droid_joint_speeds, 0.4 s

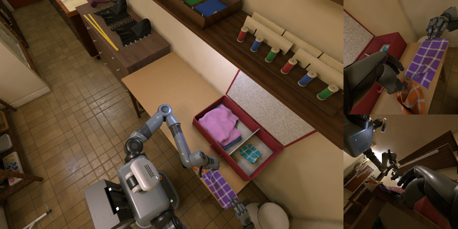R joints 15 44 -14 49 -27 109 70, 468 -327 20, 5 94 -34, 1 34 94, 28, tips 17 25 124, 26 69 124, 6 70 124, -13 40 66. L joints 77 43 -72 130 51 -79 77, 449 -86 114, -2 0 -100, -88 48 2, 34, tips 17 -21 123, 26 -72 125, 6 -72 125, -13 -40 66. Torso joints 518. Base. Camera 132 -132 1218, 24 40 -88, 86 -51 0

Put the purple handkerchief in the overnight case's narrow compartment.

[0.00, 0.00, 0.00, 0.00, 0.00, 0.00, 0.00, 0.83, 0.000, 0.015, 0.000, -0.002, -0.018, 0.000, 0.000, -0.016, 0.000, 0.000, 0.000, 0.000, 0.00, 0.00, 0.00, 0.00, 0.00, 0.00, 0.00, 0.64, 0.000, 0.000, 0.000, 0.000, 0.000, 0.000, 0.000, 0.000, 0.000, 0.000, 0.000, 0.000, 0.000, 0.000, 0.000, 0.000]
